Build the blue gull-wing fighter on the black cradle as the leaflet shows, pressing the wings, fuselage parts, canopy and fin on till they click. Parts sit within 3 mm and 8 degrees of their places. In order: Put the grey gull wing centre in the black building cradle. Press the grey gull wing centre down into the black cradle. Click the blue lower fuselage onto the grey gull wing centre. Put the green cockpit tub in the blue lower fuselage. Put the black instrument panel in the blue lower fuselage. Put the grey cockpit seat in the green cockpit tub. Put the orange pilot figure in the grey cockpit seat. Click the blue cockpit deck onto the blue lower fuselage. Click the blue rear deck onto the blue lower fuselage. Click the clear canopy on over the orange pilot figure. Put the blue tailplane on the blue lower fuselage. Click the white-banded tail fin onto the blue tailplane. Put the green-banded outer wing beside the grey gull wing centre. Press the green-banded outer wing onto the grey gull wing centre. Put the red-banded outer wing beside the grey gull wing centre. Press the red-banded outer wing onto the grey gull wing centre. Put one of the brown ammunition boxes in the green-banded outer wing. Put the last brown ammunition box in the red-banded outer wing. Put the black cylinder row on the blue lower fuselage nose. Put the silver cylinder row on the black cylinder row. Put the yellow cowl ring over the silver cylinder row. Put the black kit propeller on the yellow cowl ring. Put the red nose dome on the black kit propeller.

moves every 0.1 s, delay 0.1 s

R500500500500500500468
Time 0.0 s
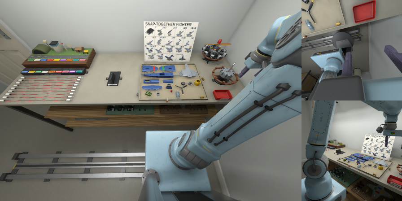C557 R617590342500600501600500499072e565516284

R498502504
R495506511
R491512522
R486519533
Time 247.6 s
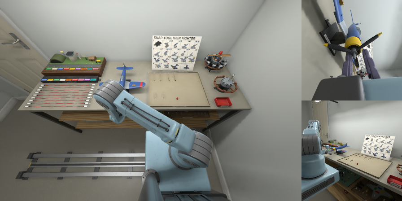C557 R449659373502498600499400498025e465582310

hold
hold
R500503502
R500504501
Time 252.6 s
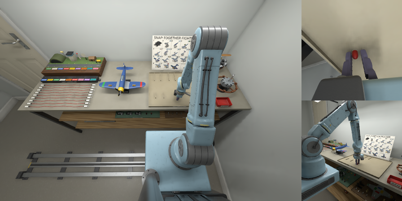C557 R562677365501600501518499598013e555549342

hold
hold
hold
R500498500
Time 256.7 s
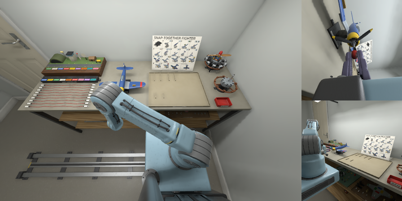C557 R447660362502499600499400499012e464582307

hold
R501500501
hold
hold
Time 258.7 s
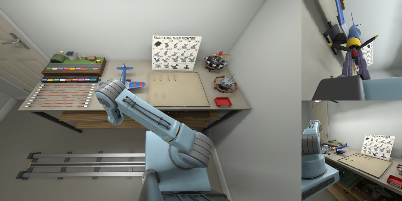C557 R447660370501499600499400499015e466582312

hold
hold
R500500500
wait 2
R500502500
R500503499
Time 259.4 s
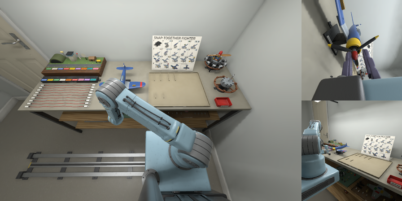C557 R447660370501499600499400499025e466582312

R500502494
R500500487500500500526
R500499478
R500498471e493496482
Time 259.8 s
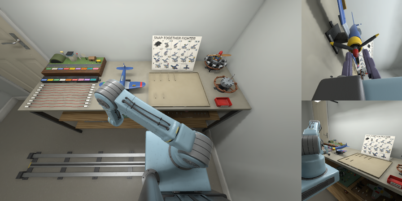C557 R447660365501499600499400499038e464582308

R500493467e494492479
R501489469e495488477
R500489475e497488481
R500492484
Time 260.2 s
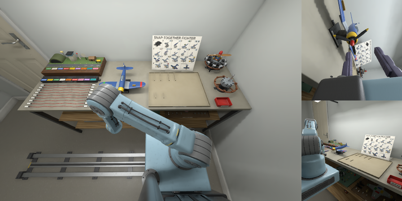C557 R447656352501499600499400499051e462578300

R500496493
R500498497
hold
hold
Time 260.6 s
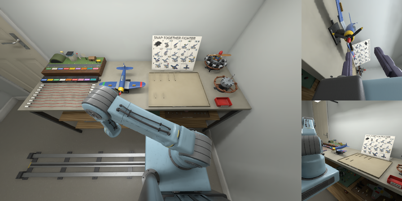C557 R447655350501499600499400499051e462576298

hold
hold
hold
hold
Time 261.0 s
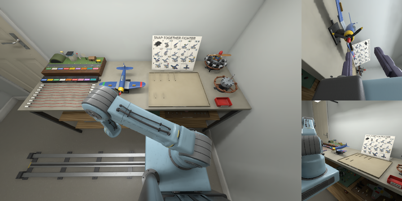C557 R447655350501499600499400499051e462576298

hold
hold
hold
hold
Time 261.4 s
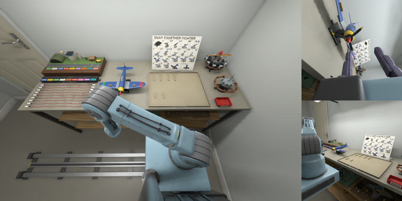C557 R447655350501499600499400499051e462576298

done
